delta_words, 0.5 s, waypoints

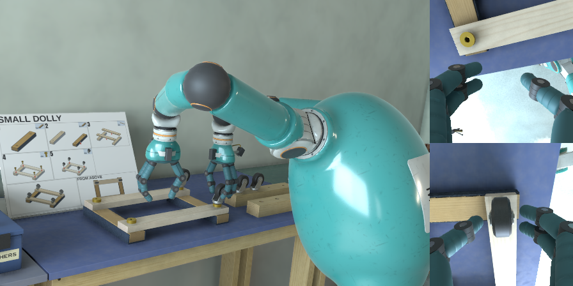R 54 442 1506, 2 100 0, 66 -2 -75, 44, tips 0 -31 145, 12 30 147, -12 30 147. L -106 403 1299, -1 100 4, 91 0 42, 47, tips 0 33 145, 12 -31 146, -12 -31 146. Base. Camera 535, 2 19 98, 100 -9 0

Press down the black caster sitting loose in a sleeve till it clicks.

R up 31 tipleft 1 open 1t500500500i500501500m500501500 L open 1t500500500i500500500m500500500 B500500500
